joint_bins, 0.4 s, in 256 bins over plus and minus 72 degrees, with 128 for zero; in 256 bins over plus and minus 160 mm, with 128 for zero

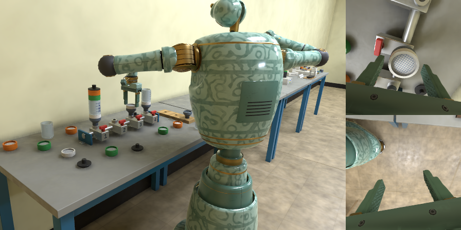R joints 99 93 -70 131 -126 134 123, 318 -399 318, 0 0 -100, 74 -68 0, 73. L joints 75 68 -76 107 -133 102 131, 451 364 140, 0 0 -100, 83 56 0, 70. Torso joints 294. Base. Camera -957 713 542, 88 -38 -30, -38 -92 5

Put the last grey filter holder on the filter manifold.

128 128 128 128 128 128 128 170 150 118 129 134 128 156 115 163 128 128 128 128
